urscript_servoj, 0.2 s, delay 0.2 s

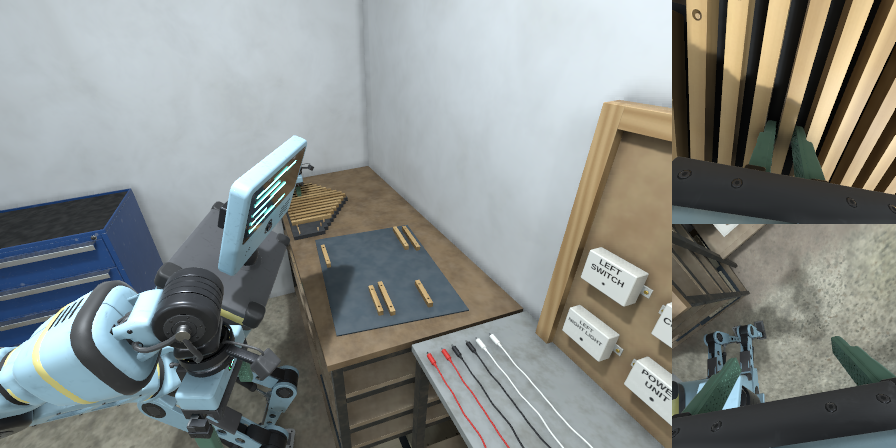R joints 66 138 1 110 144 -105 15, 272 -419 283, 0 0 -100, 0 -100 0, 110. L joints 104 111 -69 47 95 -95 -43, 117 858 30, 0 0 -100, 33 -94 0, 21. Torso joints 275. Base. Camera 486 -699 759, -11 86 -50, 99 8 -8
servoj([1.1480, 2.4013, 0.0176, 1.9282, 2.5081, -1.8350, 0.2613]) # right
rq_move(0) # right
servoj([1.8073, 1.9403, -1.2059, 0.8171, 1.6642, -1.6663, -0.7539]) # left
rq_move(207) # left
set_torso([0.275])
set_base([0.000, 0.000, 0.0000])

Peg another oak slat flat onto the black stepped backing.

servoj([1.7290, 1.9403, -1.0449, 0.8212, 1.6270, -1.7458, -0.7011]) # left
rq_move(208) # left
